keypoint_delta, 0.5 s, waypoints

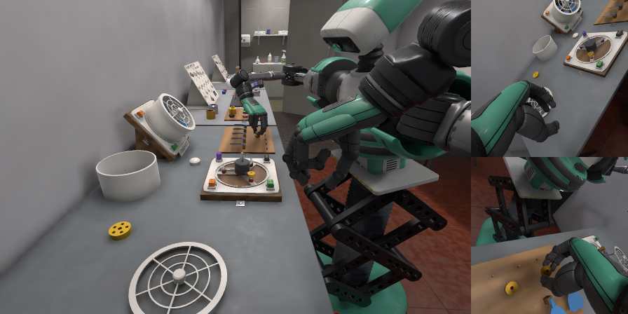R 86 327 918, 0 100 0, 59 0 -81, 13, tips 15 33 124, 24 62 125, 6 61 125, -10 42 57, -21 41 51. L 124 188 314, 0 100 1, 87 0 -49, 24, tips 15 -27 124, 24 -67 125, 6 -66 125, -10 -41 66, -21 -39 60. Camera 1237, -1 43 90, 100 1 0

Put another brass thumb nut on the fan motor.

R476483446508501489492501510t502514496i499493498m500494498r500500500l500501499 L500500500504500498496500502t500501500m500500500l500500500
